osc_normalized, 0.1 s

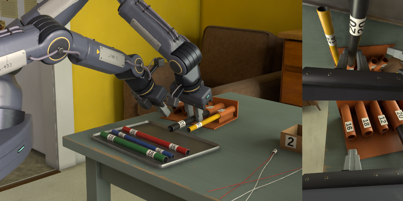R 464 459 799, 37 57 -73, 84 -54 1, 0. L 565 383 815, 7 52 -85, -89 41 18, 19. Camera 737 -1011 1236, -20 94 -26, 98 21 0

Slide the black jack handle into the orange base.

[0.000, 0.000, 0.000, 0.000, 0.000, 0.000, 0.99, 0.016, 0.042, 0.001, 0.000, 0.000, 0.000, 0.99]
